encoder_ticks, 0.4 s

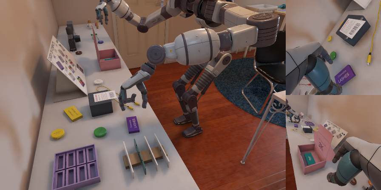R joints 65 47 1 98 88 -94 -15, 705 -389 1079, -3 33 -94, 74 64 20, 22, tips 21 29 153, 22 87 155, 8 54 93. L joints 126 80 -109 99 57 -47 21, 740 605 919, 6 34 -94, -99 13 -2, 51, tips 22 -9 153, 22 -106 154, 8 -54 93. Torso joints 418. Base. Camera 905 1279 1448, -25 -79 -56, -95 31 -2
2790,2579,2064,3159,3049,980,1877,22,21,29,153,22,87,155,8,54,93,3479,2956,812,3178,2693,1518,2289,51,22,-9,153,22,-106,154,8,-54,93,418,0,0,2048

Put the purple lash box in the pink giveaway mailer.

2791,2580,2065,3159,3049,980,1878,22,21,29,153,22,87,155,8,55,94,3435,2926,767,3113,2658,1616,2321,51,22,-10,153,22,-106,154,9,-54,93,417,0,0,2048
